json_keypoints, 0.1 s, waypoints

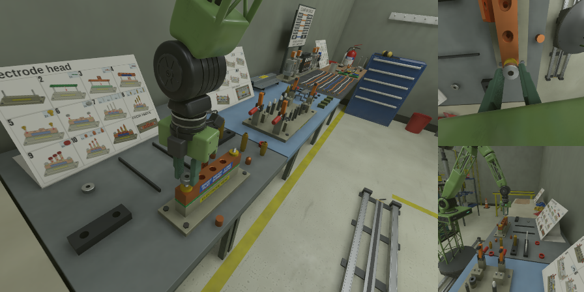R 715 79 115, 0 0 -100, -96 -29 0, 29. Base. Camera 444 304 446, 54 -64 -55, -71 -70 12
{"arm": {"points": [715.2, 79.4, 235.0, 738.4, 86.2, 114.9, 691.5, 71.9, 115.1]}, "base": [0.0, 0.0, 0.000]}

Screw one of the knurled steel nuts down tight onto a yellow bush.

{"arm": {"points": [715.6, 79.8, 227.1, 724.9, 82.3, 107.1, 705.8, 76.5, 107.1]}, "base": [0.4, -0.1, -0.001]}
